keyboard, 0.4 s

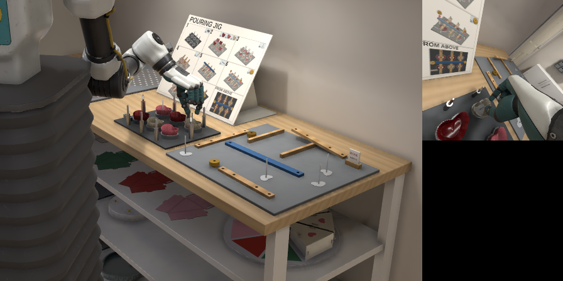R -47 575 1633, 10 99 -4, 96 -11 -27, 4, tips 15 33 125, 15 61 126, 7 44 74, -9 40 65, -21 39 59. Base. Camera 1447, 1 38 92, 100 -1 0

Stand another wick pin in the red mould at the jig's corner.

> d42 r26 s35 i1 e3 j1
